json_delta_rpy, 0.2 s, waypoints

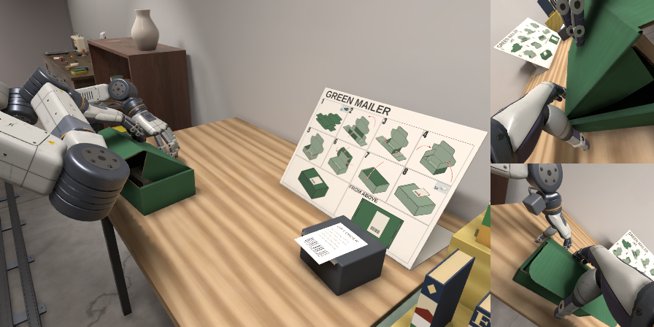R 460 -49 943, 16 1 -99, 98 8 16, 96, tips 14 -17 121, 21 106 124, 4 107 126, -13 107 122, -28 103 103. L 596 26 849, 3 -8 -100, -35 93 -9, 96, tips 15 11 123, 20 -102 125, 4 -104 125, -13 -104 122, -28 -103 103. Base. Camera 209 -900 1293, 56 70 -44, 78 -63 0

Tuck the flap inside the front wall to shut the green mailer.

{"right": {"position": {"x": 27.4, "y": 1.1, "z": -19.9}, "rotation": {"roll": 0.2, "pitch": -4.0, "yaw": 0.3}, "grip": 0.96, "thumb": {"thumb_x": 2.1, "thumb_y": 11.8, "thumb_z": 3.5}, "index": {"index_x": 0.8, "index_y": 0.9, "index_z": 0.1}, "middle": {"middle_x": 0.9, "middle_y": -0.2, "middle_z": -0.1}, "ring": {"ring_x": 0.1, "ring_y": 0.2, "ring_z": 0.0}, "little": {"little_x": 0.1, "little_y": 0.5, "little_z": -0.3}}, "left": {"position": {"x": -0.9, "y": -0.9, "z": 0.2}, "rotation": {"roll": 0.3, "pitch": 0.3, "yaw": -0.2}, "thumb": {"thumb_x": 0.1, "thumb_y": 0.0, "thumb_z": 0.1}, "index": {"index_x": 1.5, "index_y": -2.5, "index_z": -1.0}, "middle": {"middle_x": -0.7, "middle_y": 0.5, "middle_z": 0.7}, "ring": {"ring_x": 0.1, "ring_y": 0.7, "ring_z": -0.1}, "little": {"little_x": 0.0, "little_y": -0.4, "little_z": 0.6}}}
